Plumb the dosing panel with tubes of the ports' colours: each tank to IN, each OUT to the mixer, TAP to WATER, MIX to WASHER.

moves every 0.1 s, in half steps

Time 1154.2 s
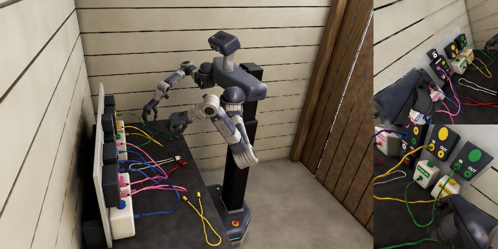C530 R446720638504599484414496450037t515521624i524572625m506573625r490540566l479539560e507657726 L491657504483596522595522479012t515472624i516434625m506456575r490460566l479461559e569676483

R553532494493464498500t500509499i500497500m500496499r500500498l500501499
R556538492495462497500t500503500i500496500m500496500r500500499l500500499
R556540492496462498500i500495500m500495500
R556542492496464498500t500498500i500499500m500499500r500500501l500500501
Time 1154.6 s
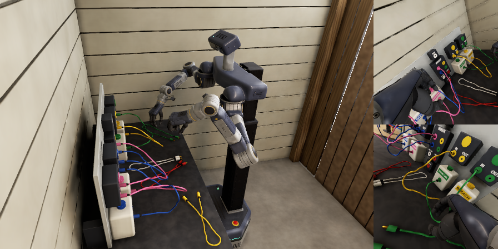C530 R456726637510598482428495431027t515527624i524568625m506569625r490540565l478539559e512660728 L491657504483596522595522479012t515472624i516434625m506456575r490460566l479461559e569676483

R555542490496468498500t500508498i500496499m500497499r500500499l501500500
R549538490497476497500t500501500i500499500m500499500r500500501
R541534489499482498500t500506499i500496499m500497499r500500499e500518497
R528524492t501511497i499494498m500494498r500500497l500500498e499508498
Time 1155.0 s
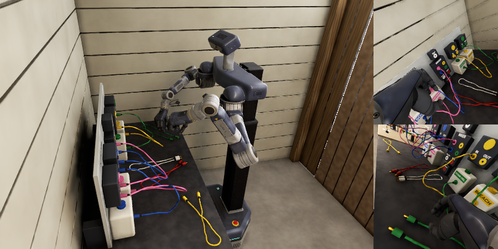C530 R468736634516597482445494416022t515530623i524566625m506566625r490540566l479539559e515667727 L491657504483596522595522479012t515472624i516434625m506456575r490460566l479461559e569675483

R516514494t500497501i500501501m500500501r500500501l500500501
R509506498i500503501r500500501l500500501
hold
hold
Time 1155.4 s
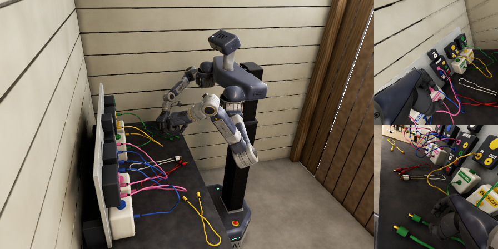C530 R471738633516597482446494416022t515529624i523566625m506566625r490540566l479539559e515668727 L491657503483596522595522479012t515472624i516434625m506456575r490460566l479461559e569675483

R507504496501500502500t500499500
R515512493503498503500t500501500i500499500
R525520486505498503500
R531526481507498505500
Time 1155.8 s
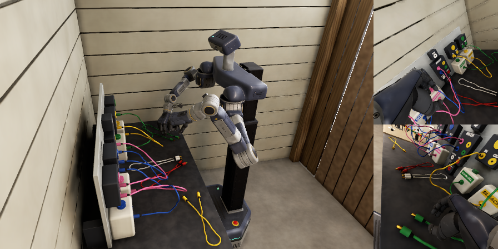C530 R473741631515598485447495415023t515528624i523566625m506566626r490540566l479539560e514668727 L491657504483596522595522479012t515472624i516434625m506456575r490460566l479461559e569675483

R530526480505498506500
R524526485504498505500
R516524491
R507522496501500502500
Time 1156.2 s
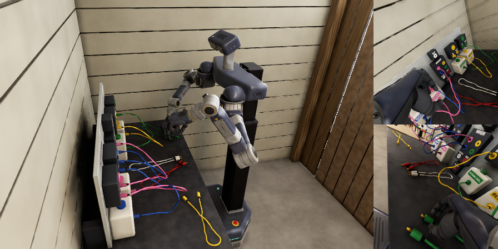C530 R478747628512599488448496414023t515528624i523565625m506566626r490540566l479539560e514674725 L491657503483596522595522479012t515472624i516434625m506456575r490460566l479461559e569675483

R503516500
R503510500
hold
hold
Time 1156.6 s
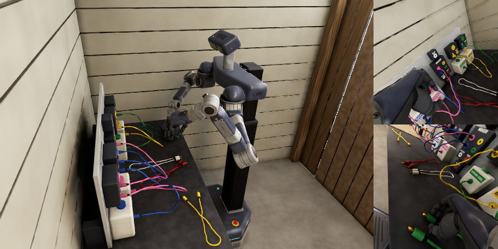C530 R478749627511599488448496414023t515528624i523565625m506566625r490540566l479539560e514676725 L491657504483596522595522479012t515472624i516434625m506456575r490460566l479461559e569675483

hold
Rt500505500i500496500m500495500
hold
Rt500505500i500495500m500495500
Rt500505500i500495500m500495500
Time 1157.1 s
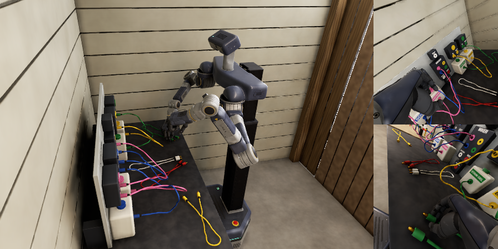C530 R478749627511599488448496414015t515532624i523562625m506561625r490540566l479539560e514676725 L491657503483596522595522479012t515472624i516434625m506456575r490460566l479461559e569676483

Rt500499500i500497500m500495500
Rt500499500i500501500m500495500
Rt500506498i500497499m500498499
Rt501516496i499493498m500496498r500500498l500500498
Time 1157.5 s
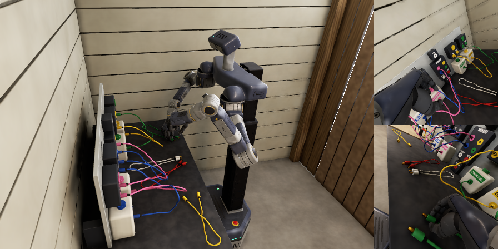C530 R478749627511599488448496414012t515532625i524560625m506558625r490540566l479539560e514676725 L491657503483596522595522479012t515472624i516434625m506456575r490460566l479461559e569676483

Rt502523492i498489497m499493496r500500497
Rt503523492i498489496m499491496l501500497
R501498502i498488496r500500497
R501494502m500490496r500500497l501501498
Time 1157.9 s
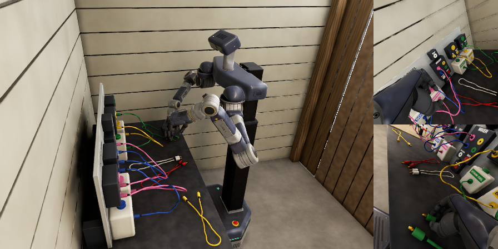C530 R479749628511599488448496414009t515535624i524559626m506558625r490540563l479539557e514676725 L491657503483596522595522479012t515472624i516434625m506456575r490460566l479461559e569676483

R501484502l500500498
R501472502t503522492r500500497l500500498
R503460500
R503452500m499490495r500501497l500501498
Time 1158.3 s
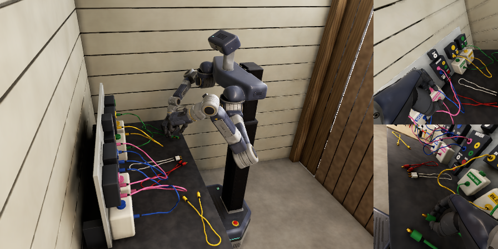C530 R479742628511599488448496415009t515535624i524559626m507558625r490540559l479540554e514673726 L491657504483596522595522479012t515472624i516434625m506456575r490460566l479461559e569675483

R503454500
R500464500
R500478500r499501498l500501498
hold
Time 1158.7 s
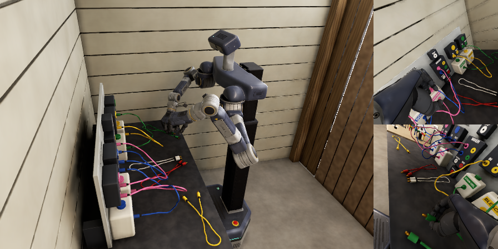C530 R478736627511599488448496415009t515535624i524559626m507558625r490541557l478541552e514669727 L491657503483596522595522479012t515472624i516434625m506456575r490460566l479461559e569675483

R501498502
Rr500502499l500501499
hold
R497496503500502500500
R488492505500504500500e493488501
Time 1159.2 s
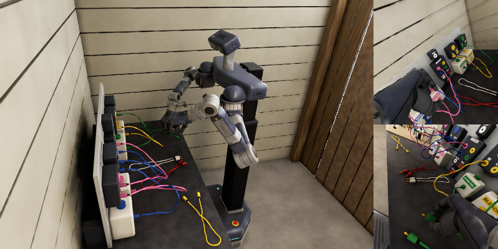C530 R478735628511599488447496415009t515535624i524559626m507558625r490543556l478542551e514668727 L491657503483596522595522479012t515472624i516434625m506456575r490460566l479461559e569675483

R478488511502510499500
R466486516503520497500
R460484521503528495500
R460484524503532495500
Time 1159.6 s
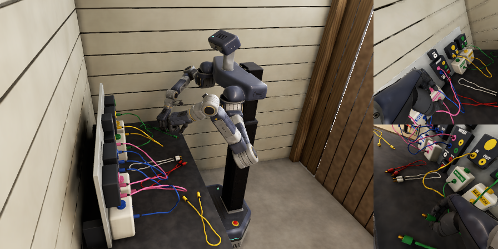C530 R471733631512599488437499423009t515535624i524559626m507558625r490543556l478542551e513667727 L491657503483596522595522479012t515472624i516434625m506456575r490460566l479461559e569676483

R458484525503534495500
R457486526503536495500
R455486528505536493500
R455484528503536492500
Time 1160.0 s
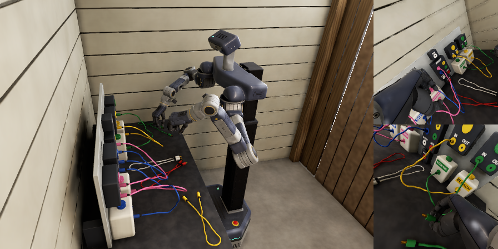C530 R461730636514598488418504442009t515535624i524559626m507558625r490543556l478542551e513668727 L491657504483596522595522479012t515472624i516434625m506456575r490460566l479461559e569675483

R455484528502536493500
R455484528502534493500e483492496
R455484528502534493500e480490496
R454484526500536494500e481496493
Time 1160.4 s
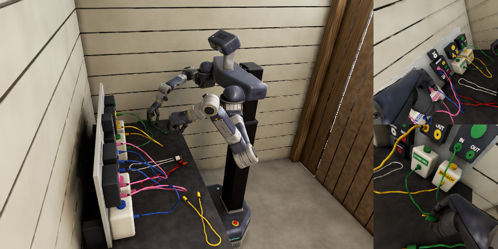C530 R451726642516597485406510466009t515535624i524559626m507558625r490543556l478542551e510667726 L491657504483596522595522479012t515472624i516434625m506456575r490460566l479461559e569675483

R457484524500536494500e478494493
R459482522500536494500
R460482518499534493500
R462482517499534493500
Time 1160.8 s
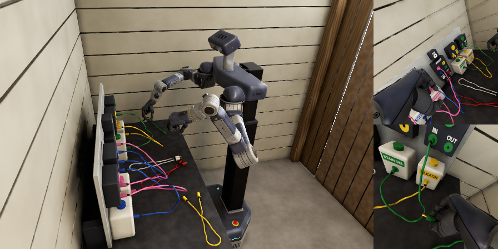C530 R440722647517596479401516496009t515535624i524559626m507558625r490543556l478542551e505666724 L491657504483596522595522479012t515472624i516434625m506456575r490460566l479461559e569676483

R465482514499536493500
R467480510498536494500
R470480508498534494500e469484485
R473480505498534494500
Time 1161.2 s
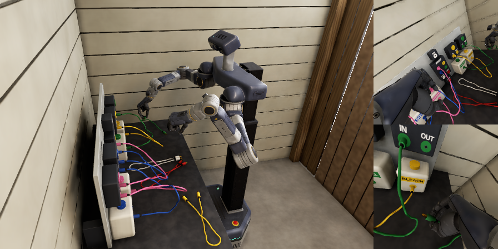C530 R433718649515595473405521522009t515535624i524559626m507558625r490543556l478542551e499664721 L491657504483596522595522479012t515472624i516434625m506456575r490460566l479461559e569676483

R474480501496536493500
R476480497496536493500
R478480495496534495500
R481480493496534495500
